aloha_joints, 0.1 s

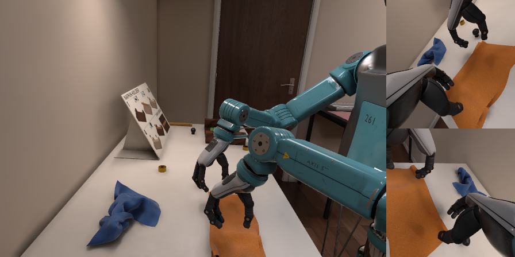R joints 51 12 -46 83 32 -84 24, 535 -58 62, -22 -3 -98, 91 36 -21, 46, tips 15 16 124, 21 78 125, 4 77 126. L joints 64 33 -71 95 51 -71 38, 507 112 63, -21 4 -98, -90 38 21, 46, tips 15 -16 124, 21 -77 125, 4 -77 125. Torso joints 346. Base. Camera 615 589 436, -1 -95 -30, -100 0 4
[1.120, 0.568, -1.244, 1.667, 0.890, -1.247, 0.664, 0.48, 0.015, -0.016, 0.124, 0.021, -0.077, 0.125, 0.004, -0.077, 0.125, 0.890, 0.203, -0.798, 1.444, 0.563, -1.470, 0.411, 0.48, 0.015, 0.016, 0.124, 0.021, 0.078, 0.125, 0.004, 0.077, 0.126, 0.346, 0.000, 0.000, 0.000]

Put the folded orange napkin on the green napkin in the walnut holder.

[1.111, 0.593, -1.252, 1.729, 0.980, -1.154, 0.421, 0.48, 0.015, -0.015, 0.124, 0.021, -0.077, 0.125, 0.004, -0.077, 0.126, 0.925, 0.193, -0.809, 1.383, 0.706, -1.370, 0.131, 0.48, 0.016, 0.016, 0.124, 0.021, 0.078, 0.125, 0.004, 0.078, 0.126, 0.346, 0.000, 0.000, 0.000]
